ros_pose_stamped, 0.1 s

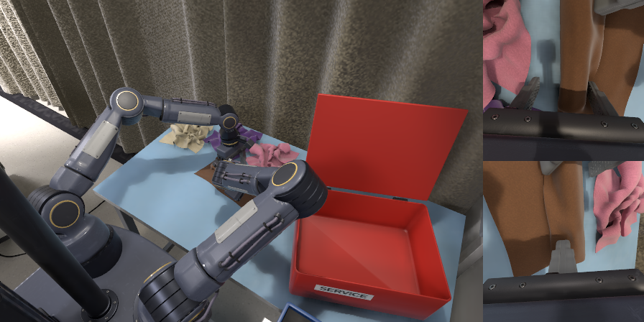R 528 -105 26, 57 -4 -82, 81 -15 57, 0. L 586 -4 16, -4 -17 -99, -98 18 0, 72. Base. Camera -66 -451 868, 59 38 -72, 54 -84 0
right_pose: {position: {x: 0.5278, y: -0.1046, z: 0.0263}, orientation: {x: 0.727, y: 0.618, z: 0.216, w: 0.209}}
right_gripper: {position: 0.0000}
left_pose: {position: {x: 0.5864, y: -0.0041, z: 0.0156}, orientation: {x: 0.637, y: -0.766, z: 0.053, w: 0.067}}
left_gripper: {position: 0.0725}
base: {forward: 0.0000, left: 0.0000, turn_left: 0.000}

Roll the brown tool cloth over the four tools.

right_pose: {position: {x: 0.5321, y: -0.1050, z: 0.0255}, orientation: {x: 0.727, y: 0.618, z: 0.216, w: 0.208}}
right_gripper: {position: 0.0002}
left_pose: {position: {x: 0.5867, y: -0.0043, z: 0.0148}, orientation: {x: 0.636, y: -0.766, z: 0.055, w: 0.067}}
base: {forward: 0.0001, left: 0.0000, turn_left: 0.000}
